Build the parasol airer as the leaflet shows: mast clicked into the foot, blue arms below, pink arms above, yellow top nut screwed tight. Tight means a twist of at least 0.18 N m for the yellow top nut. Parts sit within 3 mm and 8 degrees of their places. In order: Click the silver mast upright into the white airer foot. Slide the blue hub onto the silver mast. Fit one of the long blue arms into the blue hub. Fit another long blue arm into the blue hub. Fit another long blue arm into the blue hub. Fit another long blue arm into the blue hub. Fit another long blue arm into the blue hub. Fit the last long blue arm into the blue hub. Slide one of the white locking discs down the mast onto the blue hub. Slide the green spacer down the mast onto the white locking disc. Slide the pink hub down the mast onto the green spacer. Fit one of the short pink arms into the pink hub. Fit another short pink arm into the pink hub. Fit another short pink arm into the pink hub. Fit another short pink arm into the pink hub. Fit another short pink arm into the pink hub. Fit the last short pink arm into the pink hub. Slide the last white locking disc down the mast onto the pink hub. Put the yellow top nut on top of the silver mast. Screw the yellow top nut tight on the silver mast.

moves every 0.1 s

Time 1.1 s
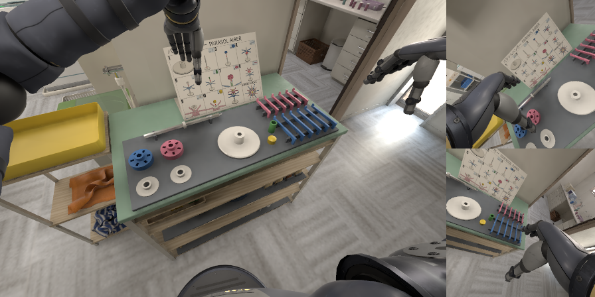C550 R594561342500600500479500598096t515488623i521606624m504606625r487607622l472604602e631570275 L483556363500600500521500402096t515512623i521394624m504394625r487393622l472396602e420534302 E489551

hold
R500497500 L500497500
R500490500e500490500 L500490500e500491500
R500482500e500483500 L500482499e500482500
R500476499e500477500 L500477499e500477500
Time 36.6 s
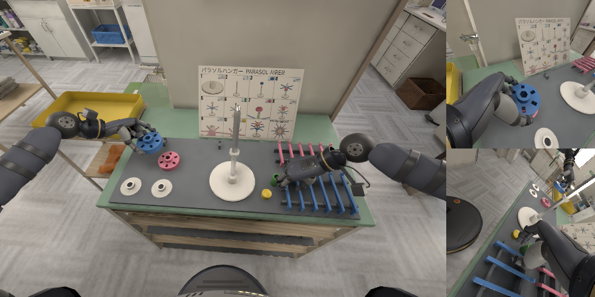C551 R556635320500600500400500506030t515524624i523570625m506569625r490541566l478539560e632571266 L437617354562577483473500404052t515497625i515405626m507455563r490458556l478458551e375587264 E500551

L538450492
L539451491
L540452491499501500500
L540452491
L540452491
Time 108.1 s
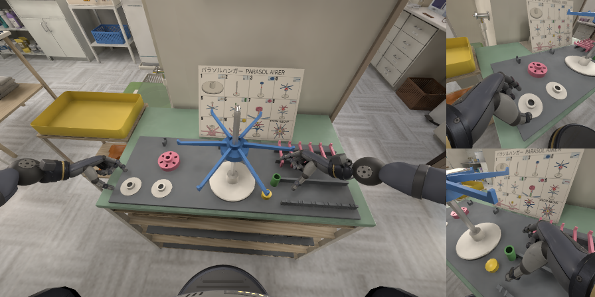C551 R556635335436576490485500599072t515488623i515606624m506543575r490540566l479539559e635558264 L408641332562576483473500404038t515490624i515417626m506456574r490460566l479461560e366576244 E500551

L511514497
L514517496i500504500
L513515496t500496500i500505500e502505501
L510512497t500497500i500505500
L506507499t500497500i500505500
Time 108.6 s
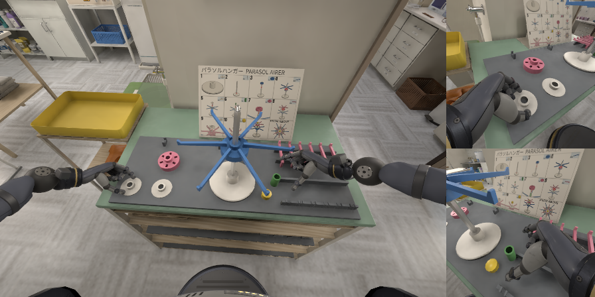C551 R556635335436576490485500599072t515488623i515606624m506543575r490540566l479539559e635558264 L414648330562576483473500404028t515483624i515424626m506456574r490460567l479461560e368580244 E500551

L503504499t500496500i500506500
Lt500496500i500506500
Lt500496500i500506500
Lt499496500i499506500
Lt499496500i499506500
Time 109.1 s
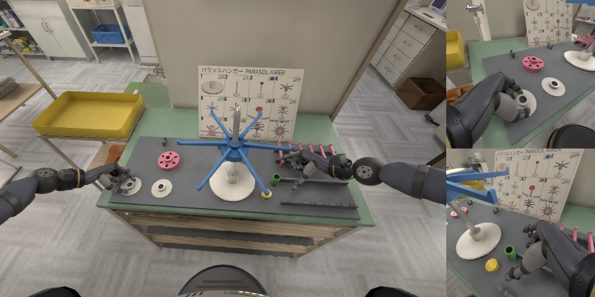C551 R556635335436576490485500599072t515488623i515606624m506543575r490540566l479539559e635558264 L415649330562576483473500404019t516478624i515431626m506456574r490460566l479461560e368581244 E500551

Lt499496500i500507500
Lt500495500i500502499
Lt500495500
Lt500496499i501508498r500500499
Lt500491497i502516496m500500497r500500497l500500498
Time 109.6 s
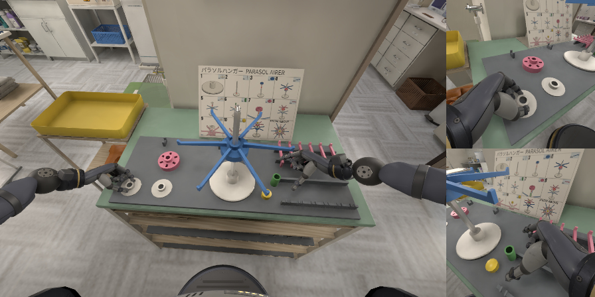C551 R556635335436576490485500599072t515488623i515606624m506543575r490540566l479539559e635558264 L415649330562576483473500404014t516474625i515434626m506456574r490460566l479461560e368581244 E500551

L500501500t500484495i503522493
L500500500t500487497i502516496m500500497r500500497l501500497
L500495500t500488498i502512497m500500497r500500497l501499497
L501489500t500490498i502510498m500500497
L505480500t500490498i501509498m500500497r500500497l500500498
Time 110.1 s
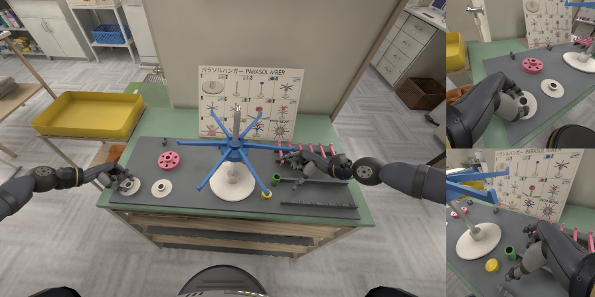C551 R556635335436576490485500599072t515488623i515606624m506543575r490540566l479539559e635558264 L415646330562576483473500404014t515475625i516437626m506456569r491460562l479460556e367579244 E500551

L510474500m500500497r500500497l500500498
L510478500m500500497l500500498
L508486500m500500497r499499497l500499498
L504494500m500500497l500499498
hold
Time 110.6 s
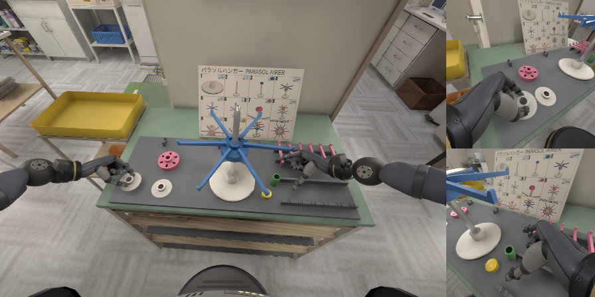C551 R556635335436576490485500599072t515488623i515606624m506543575r490540566l479539559e635558264 L419638330562577483473500404014t515475625i515437626m506456565r490459558l478459552e365573244 E500551

L500500500m500499498r500499499l500499498
hold
hold
Lr500499499
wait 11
Rt500509502i500491502 L505492500
Rt500517502i500483502 L511483501
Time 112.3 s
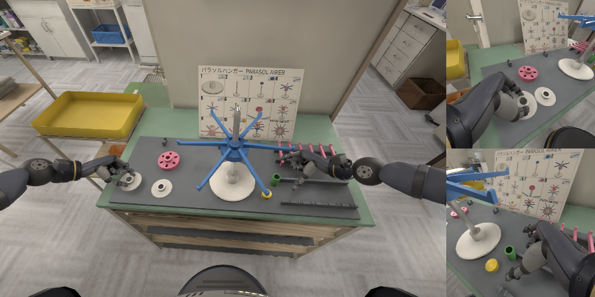C551 R556635335436576490485500599069t515489623i515604624m506543575r490540566l479539559e635558264 L420637330562576483473500404014t515475625i515437626m506455563r490458556l478459551e365573244 E500551

Rt500516501i500484501 L519469501
Rt500511500i500489500 L527457501500501500500
Rt500509500i500496500 L534450501
Rt500506500i500495500 L536448502t502488497i502511496r500499500
Rt500501500i500499500 L537447502t502487497i502513496
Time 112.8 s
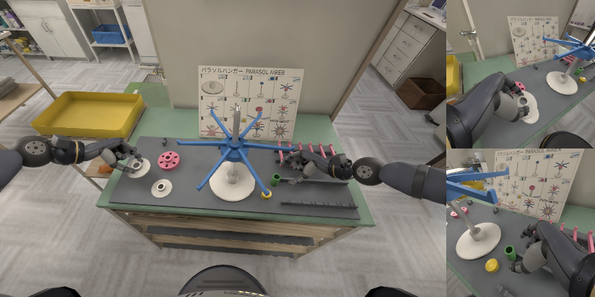C551 R556635335436576490485500599040t515510625i515586626m506543575r490540566l479539559e635558264 L435615331562577482472500404014t515475624i515437626m506455563r490458556l478459551e364565245 E500551

Rt500504500i500495500m500500498r500500499l500500499 L538448502500501499500t502485496i503515495
Rt500501500i500498500m500500499r499500500l501500500 L539449502t501483496i503516495
Rt500503500i500496500r500500499 L539450503t501481495i503518494
Rt500500499i499500500m500500501r500500501l500500501 L541451503t501480494i502519493e512514536
Rt500504500i500495500m500501500r500500499l499500500 L542452503500501499500e517511544
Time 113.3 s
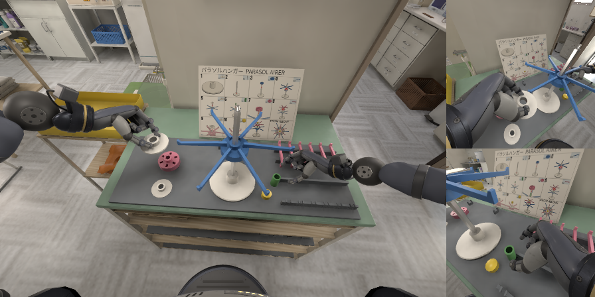C551 R556635335436576490485500599035t515512625i515581626m506543574r490540566l479539559e635558264 L456587332562576482471500404013t516475624i515437626m506455563r490457556l478459551e368571259 E500551

Rt500499500i500501500m500500501r500500501l500500501 L544453504e522507551
L545454504
Rl501500500 L547456504
L548458504500501499500
L551462504t501484496i503516495m500500499
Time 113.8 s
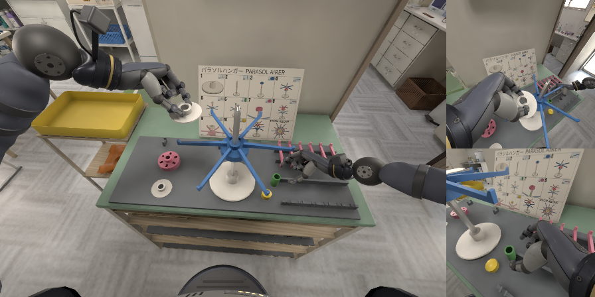C551 R556635335436576490485500599036t515511625i515582626m506543575r490540567l479539560e635558264 L481562335562576481470501405013t516474624i515437626m506455563r490457556l478459551e383571288 E500551

L553468505t500486497i502515496
L553485505500501500500t500492498i501509497r499500499
L549502505
L534513503501501499500t501489498i502511497
L517515502t501486497i502512497
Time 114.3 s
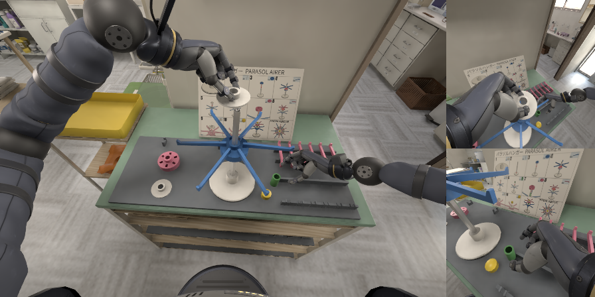C551 R555635335436576490485500599036t515511625i515582626m506543575r490540567l479539560e635558264 L506557337562576480468501405014t515475624i515437625m506455562r489457556l478459551e403567306 E500551

L505510500t501484496i502514496
Lt500491498i501509498
hold
hold
L500504500
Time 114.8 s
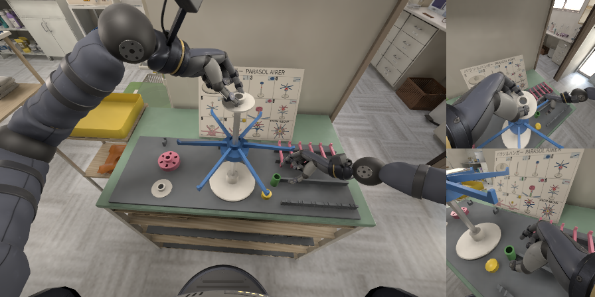C551 R556635335436576490485500599036t515511625i515582626m506543575r490540567l479539560e635558264 L508559338562576480468501405014t515475624i515436626m506455562r489457556l478459551e404569306 E500551

L500508500500500501500
L499510500
L500509500
L500508500
L500507500
